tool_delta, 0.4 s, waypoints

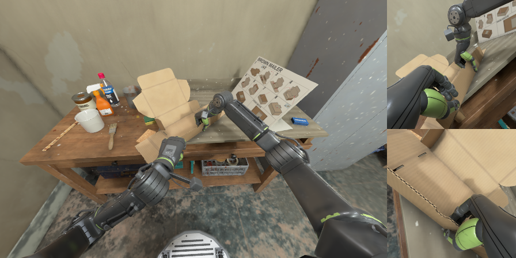R 47 485 507, 8 100 -6, -75 10 66, 0, tips 16 37 123, 20 50 124, 5 50 123, -12 47 120, -27 50 110. L -46 416 310, 10 85 52, -17 53 -83, 4, tips 15 -38 124, 21 -57 125, 4 -57 125, -13 -57 121, -28 -59 109. Base. Head -2 44. Camera 582, 0 69 72, 100 0 0

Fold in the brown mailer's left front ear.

R500499520502501500500t503530486i500485493m500494497r500498499l500501500 L469523545499506511501t500500500i500500500m500499501 B500500500
